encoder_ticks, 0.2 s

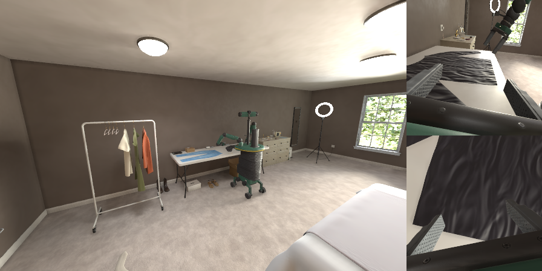R joints 45 11 21 139 52 9 76, 433 -315 174, 45 0 -89, 43 -87 22, 110. L joints 48 65 22 86 49 89 28, 489 197 205, 8 -99 -7, -99 -7 -13, 110. Torso joints 598. Base. Camera -2004 2010 916, 89 -43 -17, -44 -90 -2
2558,2176,2284,3630,2638,2152,2911,110,2591,2787,2298,3031,2609,3058,2363,110,598,0,0,2048

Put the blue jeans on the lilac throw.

2660,2308,2391,3621,2646,2018,2910,110,2591,2788,2298,3031,2608,3059,2363,110,598,0,0,2048
